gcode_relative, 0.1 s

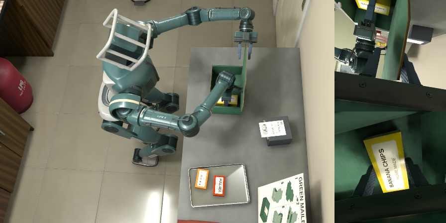R 509 -56 848, 0 -1 -100, -3 -100 1, 56. L 591 100 1004, -4 -88 -47, 100 -4 -1, 36. Base. Camera 496 -976 2591, -15 43 -89, 99 9 -12

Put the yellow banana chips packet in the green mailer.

T1 G91 G1 X0.0 Y0.4 Z0.5 A0.1 B-0.1 C0.0 S72.0
T2 G91 G1 X-0.1 Y-0.4 Z-0.1 A0.0 B0.0 C0.0 S0.0
